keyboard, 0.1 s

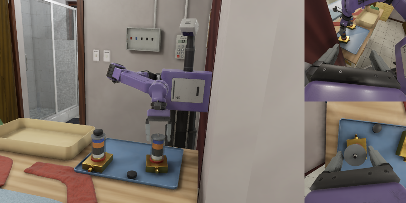R 46 379 889, 4 94 -34, -99 0 -10, 78. L 345 182 1083, -85 49 -20, -18 9 98, 94. Base. Camera 521, 1 24 97, 100 -5 0

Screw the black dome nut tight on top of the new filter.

R> r8
